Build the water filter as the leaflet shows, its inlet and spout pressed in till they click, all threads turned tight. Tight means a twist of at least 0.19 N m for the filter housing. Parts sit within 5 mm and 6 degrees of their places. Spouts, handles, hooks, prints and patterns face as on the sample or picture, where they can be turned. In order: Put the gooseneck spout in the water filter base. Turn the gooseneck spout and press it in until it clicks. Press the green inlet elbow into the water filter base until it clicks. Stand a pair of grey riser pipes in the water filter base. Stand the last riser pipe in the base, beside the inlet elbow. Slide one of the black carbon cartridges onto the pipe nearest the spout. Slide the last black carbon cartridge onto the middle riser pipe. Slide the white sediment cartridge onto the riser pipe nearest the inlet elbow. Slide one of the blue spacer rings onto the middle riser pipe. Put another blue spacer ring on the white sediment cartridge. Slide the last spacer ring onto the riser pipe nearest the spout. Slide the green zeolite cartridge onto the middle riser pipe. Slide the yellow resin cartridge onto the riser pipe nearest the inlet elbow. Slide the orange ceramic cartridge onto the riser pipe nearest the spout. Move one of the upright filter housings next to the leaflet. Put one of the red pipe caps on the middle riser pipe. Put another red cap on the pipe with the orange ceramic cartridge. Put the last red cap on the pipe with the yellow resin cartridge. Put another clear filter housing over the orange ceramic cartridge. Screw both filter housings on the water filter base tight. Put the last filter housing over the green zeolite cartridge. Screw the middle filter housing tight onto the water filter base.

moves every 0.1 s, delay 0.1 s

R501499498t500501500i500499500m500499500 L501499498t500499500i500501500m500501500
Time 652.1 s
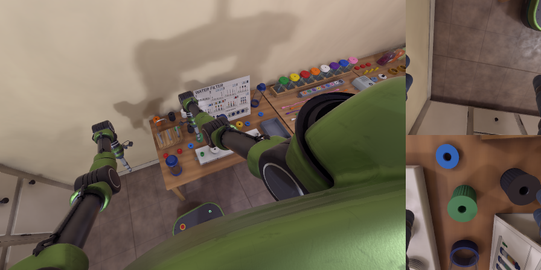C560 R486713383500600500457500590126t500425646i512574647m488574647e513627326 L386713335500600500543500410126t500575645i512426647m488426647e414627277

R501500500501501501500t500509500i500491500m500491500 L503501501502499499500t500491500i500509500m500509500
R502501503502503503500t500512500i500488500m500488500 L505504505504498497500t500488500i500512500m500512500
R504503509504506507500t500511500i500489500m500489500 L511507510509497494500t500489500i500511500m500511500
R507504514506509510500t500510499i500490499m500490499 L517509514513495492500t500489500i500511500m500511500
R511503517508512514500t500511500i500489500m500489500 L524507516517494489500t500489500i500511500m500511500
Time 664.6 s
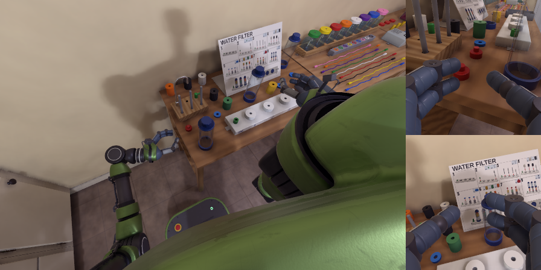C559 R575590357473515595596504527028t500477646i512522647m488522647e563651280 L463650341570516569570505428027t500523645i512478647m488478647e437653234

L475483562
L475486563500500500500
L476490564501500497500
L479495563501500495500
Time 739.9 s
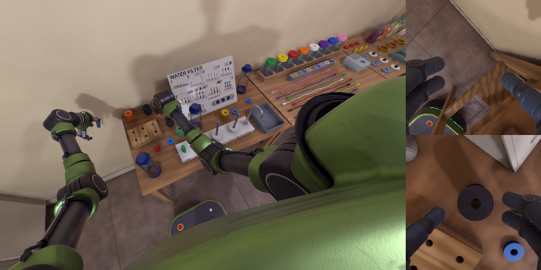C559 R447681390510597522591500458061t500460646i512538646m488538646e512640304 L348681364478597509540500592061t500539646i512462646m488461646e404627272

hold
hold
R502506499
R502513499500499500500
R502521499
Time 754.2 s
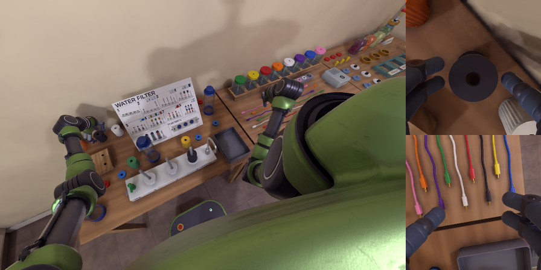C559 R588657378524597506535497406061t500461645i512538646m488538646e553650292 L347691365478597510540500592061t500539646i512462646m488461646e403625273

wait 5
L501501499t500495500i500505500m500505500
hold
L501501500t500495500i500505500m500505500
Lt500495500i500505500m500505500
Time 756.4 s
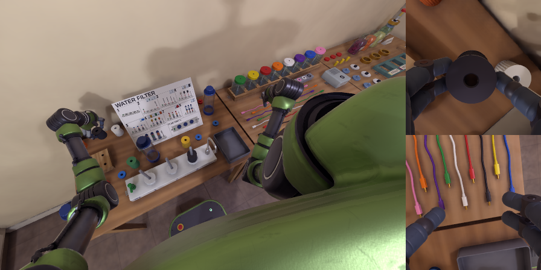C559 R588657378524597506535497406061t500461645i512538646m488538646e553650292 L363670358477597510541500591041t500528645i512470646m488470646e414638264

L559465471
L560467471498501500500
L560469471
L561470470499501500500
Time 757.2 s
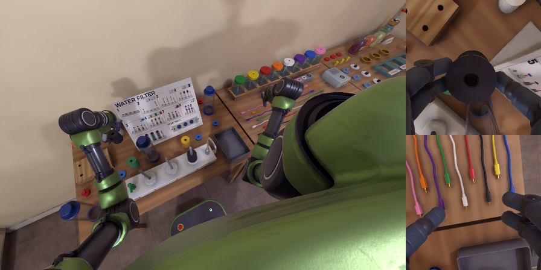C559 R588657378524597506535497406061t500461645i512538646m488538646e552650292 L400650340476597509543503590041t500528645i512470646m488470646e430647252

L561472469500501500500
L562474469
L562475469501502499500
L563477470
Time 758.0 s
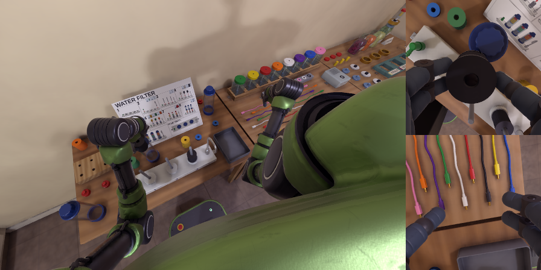C559 R588657378524597506535497406061t500461645i512538646m488538646e552650292 L439636321477597511546501589041t500528645i512470646m488470646e443650246

L558506475501502498500
L544515480
L530518486500501499500
L515515492
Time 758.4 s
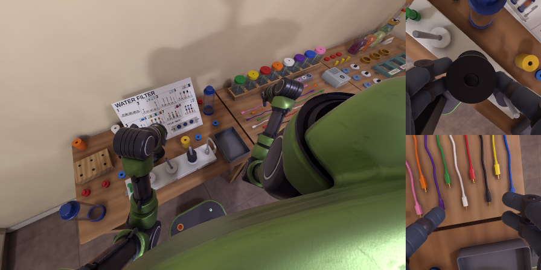C559 R588657378524597506535497406061t500461645i512538646m488538646e552650292 L456638314478597512547500588041t500528645i512470646m488470646e447652239

hold
L502503498
hold
L500500498
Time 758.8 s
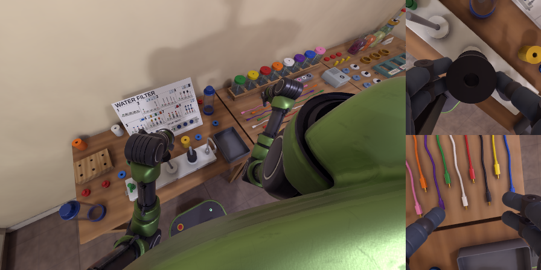C559 R588657378524597506535497406061t500461645i512538646m488538646e552650292 L459641313478597512548500588041t500528645i512470646m488470646e447652236

hold
hold
hold
hold
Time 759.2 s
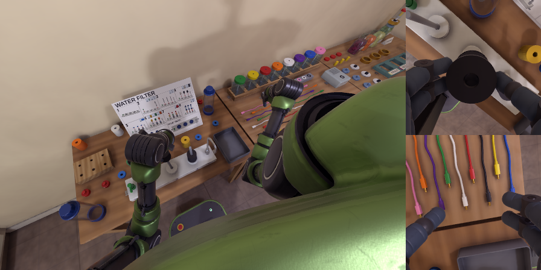C559 R588657378524597506535497406061t500461645i512538646m488538646e552650292 L459641313479597512548500588041t500528645i512470646m488470646e447652236

hold
L499504499498500499500
L499509499496500499500
L499512499
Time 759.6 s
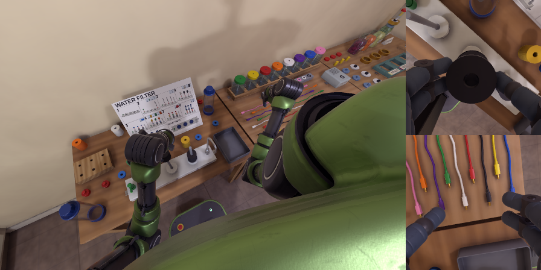C559 R588657378524597506535497406061t500461645i512538646m488538646e552650292 L458641313479597511548500588041t500528645i512470646m488470646e447652236

L499512499
L500512499
L500510499
L500508499
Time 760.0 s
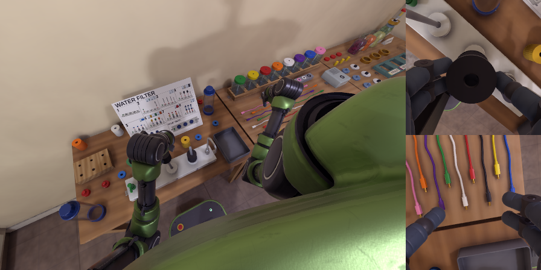C559 R588657378524597506535497406061t500461645i512538646m488538646e552650292 L458645313479597508548503588041t500528645i512470646m488470646e446653234

hold
hold
hold
L499499498
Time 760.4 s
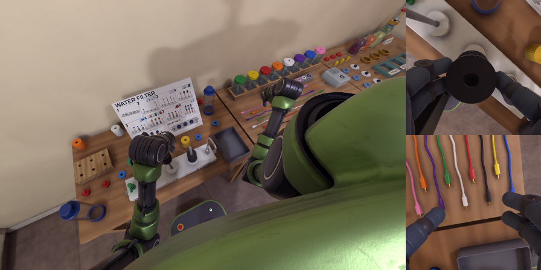C559 R588657378524597506535497406061t500461645i512538646m488538646e552650292 L458647313479597508548503588041t500528645i512470646m488470646e446653233

hold
L499500498
L500509499
L500519500
L500533500
L500543500
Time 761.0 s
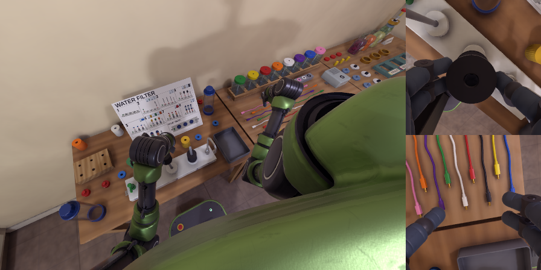C559 R588657378524597506535497406061t500461645i512538646m488538646e552650292 L458650313479597508548503588041t500528645i512470646m488470646e445653229

L500552499
L500555499
L500552498t500487497i500514496m500514496
L500545498
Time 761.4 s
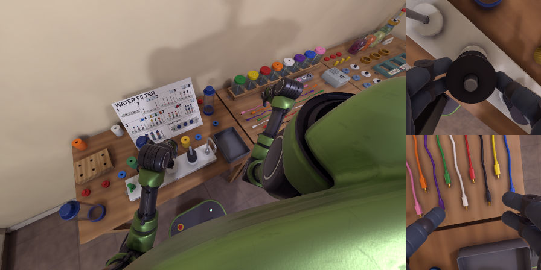C559 R588657378524597506535497406061t500461645i512538646m488538646e552650292 L459666313479597508548503588041t500528645i512470646m488470646e442654220

L500535498
L500524498
L499514498i500512497m500512497
L499506499
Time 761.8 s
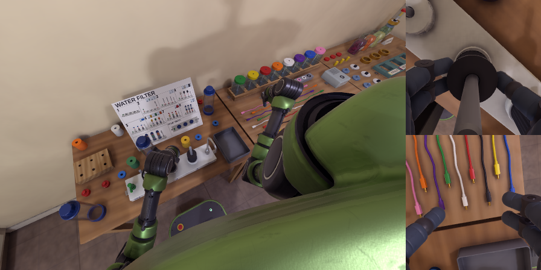C559 R588657378524597506535497406061t500461645i512538646m488538646e552650292 L459677313479597508548503588041t500529645i512471646m488471646e441654215

hold
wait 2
Lt500493499i500506499m500506499
L500498499t500500501i500501500m500501500
L500488499t500502500i500499500m500499500
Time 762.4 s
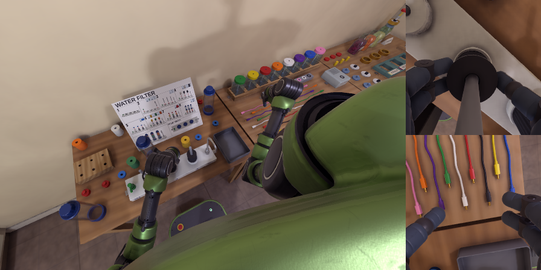C559 R588657378524597506535497406061t500461645i512538646m488538646e552650292 L459678313479597509548502588042t500529645i512471646m488470646e441654215

L498475499t500503500i500497500m500497500
L491458500499500499500t500503499i500496500m500496500
L481445501498499497500t500508500i500492500m500492500
L467441502498499496500t500507500i500494500m500494500
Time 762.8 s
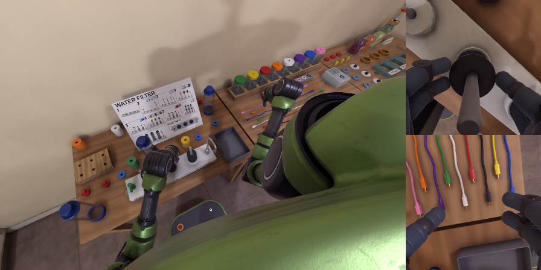C559 R588657378524597506535497406061t500461645i512538646m488538646e552650292 L458670313480598508548503588048t500533645i512468646m488467646e442654220

L456442504498498496500i500495500
L445450506499497496500
L437460510499497496500
L432473515499496496500
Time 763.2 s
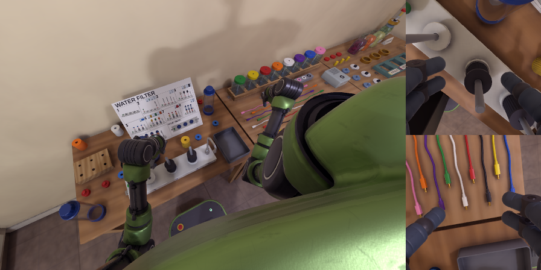C559 R588657378524597506535497406061t500461645i512538646m488538646e552650292 L444653315485599506546502589060t500539645i512462646m488462646e442653232

L429485521500496496500
L429497527500495497500
L430505531500495497500
L432510534501495497500
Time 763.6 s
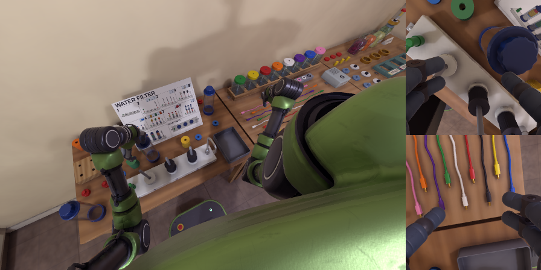C559 R588657378524597506535497406061t500461645i512538646m488538646e552650292 L423649323489599504542500591060t500539645i512462646m488462646e435650243

L434514536502496497500
L434520537502496497500
L435524538501496497500
L437527540501497498500t500500501
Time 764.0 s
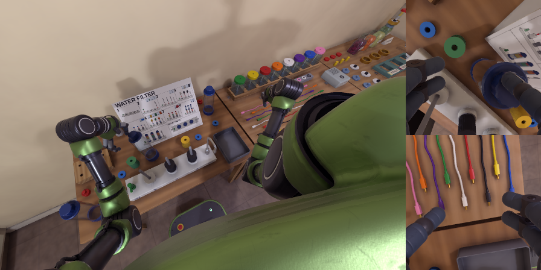C559 R588657379523597506535497406061t500461645i512538646m488538646e552650293 L402651336493600507537496593061t500540645i512462646m488462646e426647252

L441527542502497499500
L445525545503498500500
L448525547503499501500
L454528551503500503500
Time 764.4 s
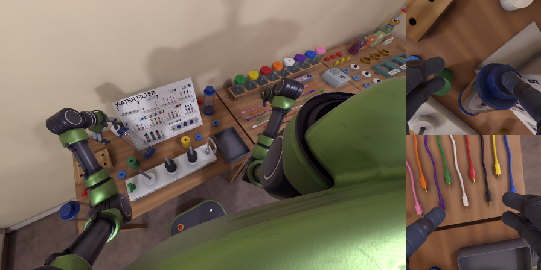C559 R588657378524597506535497406061t500461645i512538646m488538646e553650292 L384660349495600508534494594061t500540646i512462646m488462646e418640261

L461533554503501506500
L470538553502503509500
L479542549501504512500
L489539538500504513500
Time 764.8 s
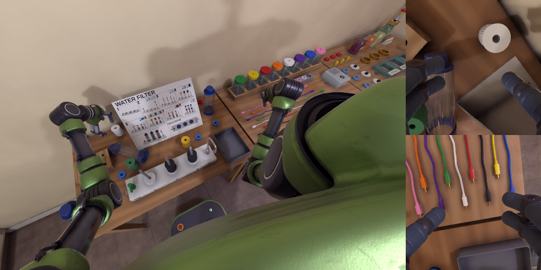C559 R588657378524597506535497406061t500461645i512538646m488538646e553650292 L372670366490599510536494593061t500540646i512462646m488462646e413632271

L497532526499504512500
L501521514500502509500
hold
hold
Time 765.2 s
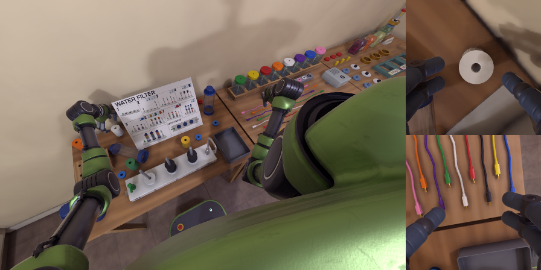C560 R588657378524597506535497406061t500461645i512538646m488538646e553650292 L370680374479597509540500592061t500540646i512462646m488462646e413629275

hold
hold
hold
L501506500
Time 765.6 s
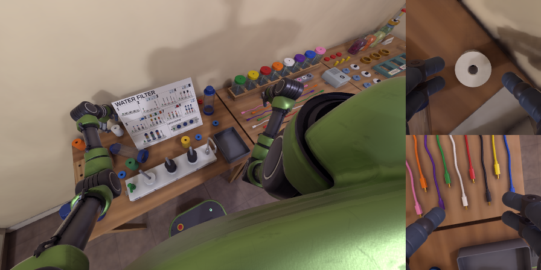C559 R588657378524597506535497406061t500461645i512538646m488538646e553650292 L370681375478597510540499592061t500540646i512462646m488462646e414629275

L501513500499501500500
L501521500
L501525500
L501524500
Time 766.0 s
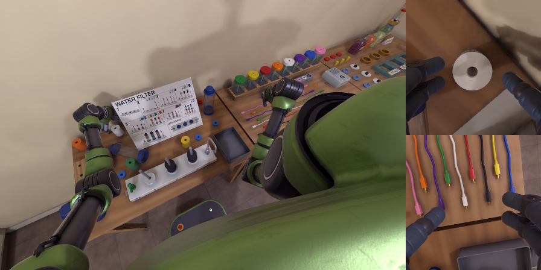C559 R588657378524597506535497406061t500461645i512538646m488538646e553650292 L370686375478597509540500591061t500540646i512462646m488462646e414629276

L501520499
L500513499
hold
hold
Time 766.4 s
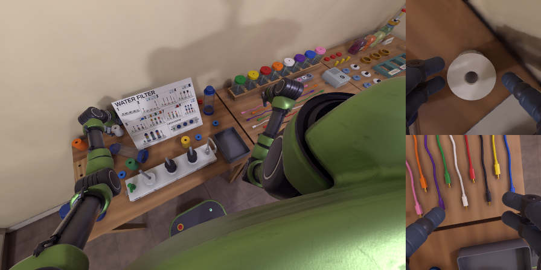C559 R588657378524597506535497406061t500461645i512538646m488538646e553650292 L370691375478597509541500591061t500540646i512462646m488462646e414628276

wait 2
L500500498500499500500t500496500i500504501m500504501
L500500498501499500500t500495500i500505501m500505501
Li500505500
Lt500495500i500505500m500505500
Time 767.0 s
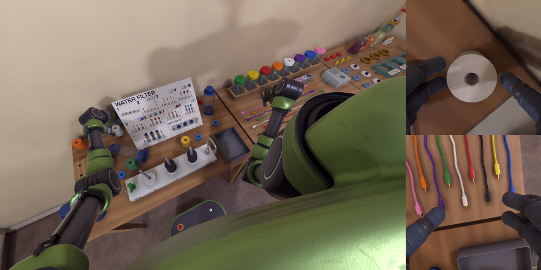C559 R588657378524597506535497406061t500461645i512538646m488538646e553650292 L370692375478597509540500592054t500536646i512465647m488465647e414629276

Lt500495500i500506500m500505500
Lt500494500i500505500m500505500
L500500499t500494500i500505500m500505500
L500498498t500499500i500501500m500502500
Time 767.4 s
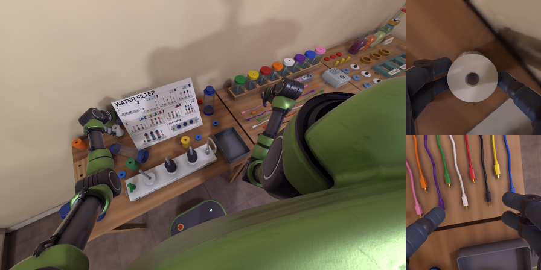C559 R588657378524597506535497406061t500461645i512538646m488538646e553650292 L370692375478597510540500592044t500531646i512470647m488470647e414629276

L500489497500500499500t500494498i500505499m500505499
L500478492501500498500t500488496i500510497m500509497
L503465479502500496500t500483495i500513497m500513497
L508459463503499494500i500513497
L515459449503499494500m500512497
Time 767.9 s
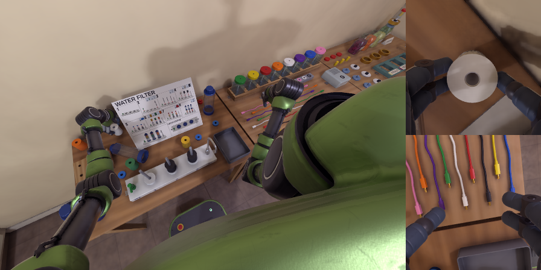C560 R588657378524597506535497406061t500461645i512538646m488538646e553650291 L371685372480597511540498592042t500530645i512471647m488471647e415633271

L522461441502500495500i500513497
L530464439501501498500
L537467440500502500500
L545470445499502502500
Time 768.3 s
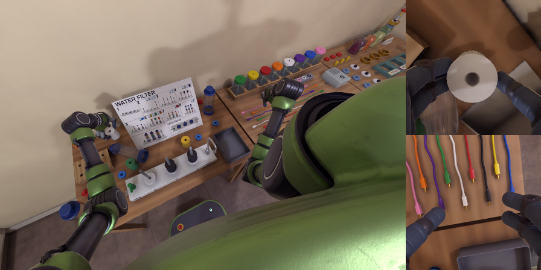C559 R588657378524597506535497406061t500461645i512538646m488538646e553650292 L377673355484598514540493592042t500530645i512471647m488471647e421643257

L551471449498503503500
L555473454497504504500
L555474458497504504500
L547479465497504503500
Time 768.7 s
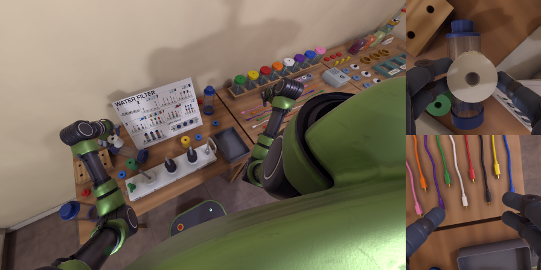C559 R588657378524597506535497406061t500461645i512538646m488538646e552650292 L392664339481597513543496590041t500530645i512471647m488471647e430649245

L537484473498503502500
L523490483498502501500
hold
hold
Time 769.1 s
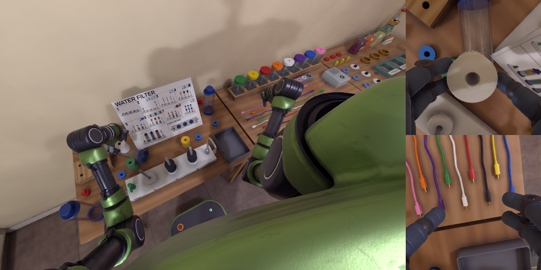C559 R588657378524597506535497406061t500461645i512538646m488538646e552650292 L403659331479597512546499589041t500530645i512471647m488471647e433651241

hold
hold
hold
R500498498 L500498499
R500494499e500494501 L500494499e500495500
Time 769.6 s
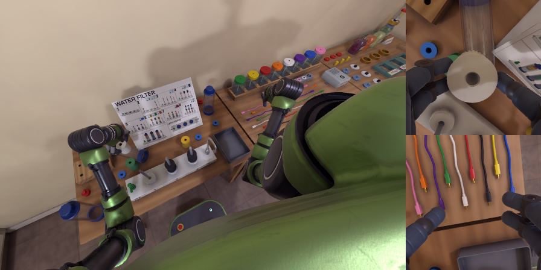C559 R588657378524597506535497406061t500461645i512538646m488538646e552650292 L404659331479597511546500589041t500530645i512471647m488471647e434651241

R500487499e500488501 L500488499e500488500
R500479499e500480501 L500480499e500480500
R500472498e500475501 L500473498e500475501
R500466498e501471503 L500466498e499472503
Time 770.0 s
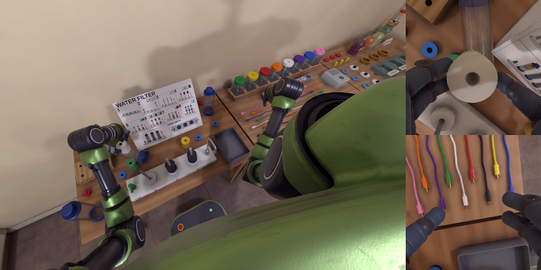C559 R588657378524597506535497406061t500461645i512538646m488538646e553649292 L404659331479597511546500589041t500530645i512471647m488471647e434650241

R499465498e501470503 L500465498e499470503
R499466499e501470503 L499467499e499470502
R499469499e500470501 L499469499e500471501
R500470499e500471501 L499470499e500471501
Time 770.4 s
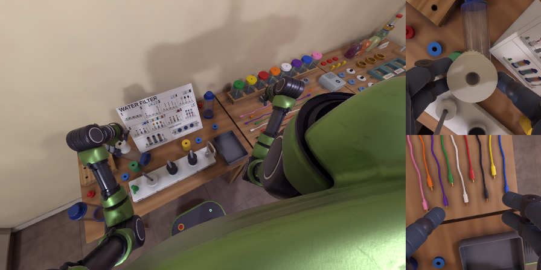C559 R588655378524597506535497406061t500461645i512538646m488538646e553648293 L404657331479597511546500589041t500530645i512471647m488471647e433650242

R500472499e500471500 L500472498e500471500
R500471499e500471500 L500471498e500471500
R500471499e500471500 L500471498e500471500
R500470498e500471500 L500470499e500471500
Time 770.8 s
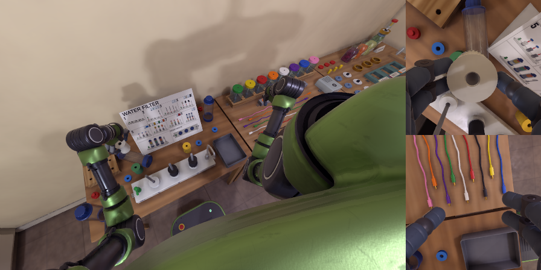C559 R588656378524597506535497406061t500461645i512538646m488538646e553648293 L404658331479597511546500589041t500530645i512471647m488471647e433650241

R500470498e500471500 L500471499e500471500
R499470498e500471501 L500470499e500471501
R499470499e500471501 L500470498e500471501
R499471499e500471501 L499471498e500471500
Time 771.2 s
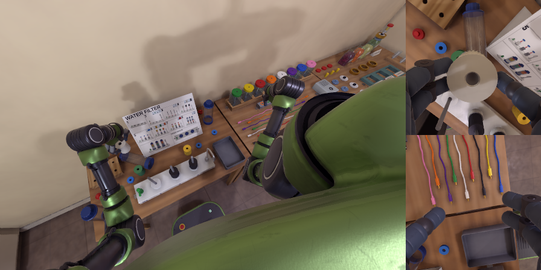C559 R588655378524597506535497406061t500461645i512538646m488538646e553648293 L404657331479597511546500589041t500530645i512471647m488471647e433650241

R500470499e500471501 L499471498e500471500
R500471498e500471500 L499472499e500471500
R500475498e499472498 L500475499e501472498
R500481498e499476497 L500481499e501476497
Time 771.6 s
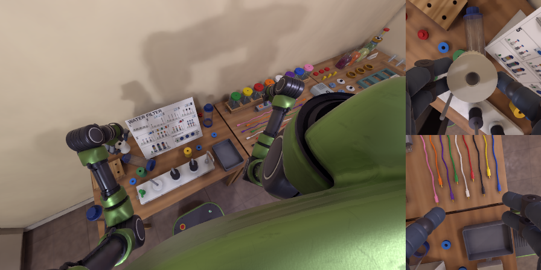C559 R588656378524597506535497406061t500461645i512538646m488538646e553648293 L404658331479597511546500589041t500530645i512471647m488471647e433650241

R500488498
hold
hold
R499498499
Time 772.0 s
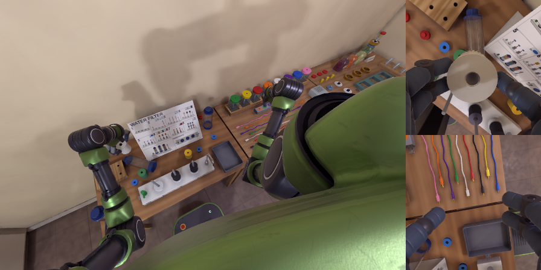C559 R588657378524597506535497406061t500461645i512538646m488538646e552650292 L404659331479597511546500589041t500530645i512471647m488471647e434651241

hold
hold
hold
R492505497500497501500t500503500i500497500m500497500 L506503489500502501500
R482512496499495501500t500505500i500495500m500495500 L512508479501504501500
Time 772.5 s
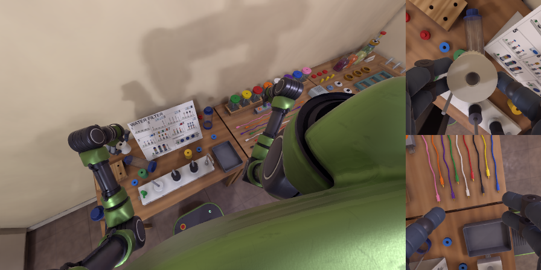C559 R588657378524597506535497406061t500461645i512538646m488538646e552650292 L404659331479597511546500589041t500530645i512471647m488471647e434651240

R467522494498490502500 L522516465501508501500
R455530492497487503500i500498500m500498500 L529521454501511500500
R447536490497484503500t500508499i500494500m500494500 L535526446500513500500
R442540489496482504500t500502500i500498500m500498500 L537527442500513500500
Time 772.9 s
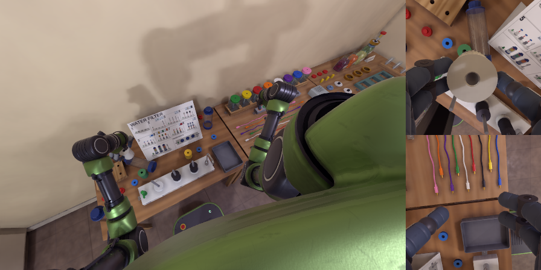C559 R578664377521598506545496411052t500465645i512534646m488534646e548652286 L411664321479597514553499585041t500530645i512471647m488471647e440654225

R440542490496481504500t500507499i500494499m500494499 L539529441500513500500
R439543490496481505500t500497501i500501500m500501500 L539529441500514500500
R439543490497481505500m500502500 L538532443500514500500
R439543489497482505500 L534533448500514500500
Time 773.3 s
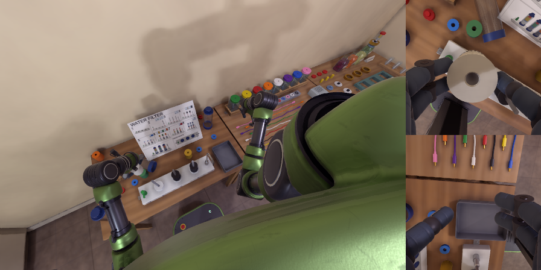C559 R559678375516599505562494422044t500469645i512531646m488530646e544653279 L422674303481597517565500576041t500530645i512471647m488471647e448652202

R439542489497482504500t500498500 L527533458500511500500
R439542489497482504500 L518529471500509500500
R439543489497481504500 L510520483
R439543489497481505500
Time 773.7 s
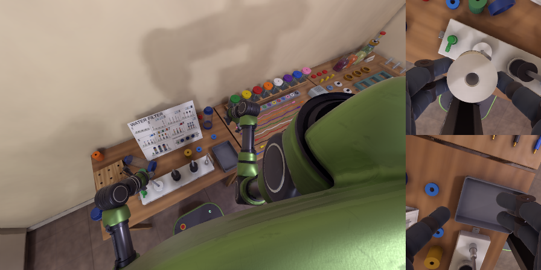C559 R539691373511599504576495436049t500466646i512532646m488533646e542654275 L430684291483597519574500567041t500530645i512471647m488471647e452648187

R439543489497481505500 L502504497
R440543488497482505500
R441544488498482504500
R442545488498482504500
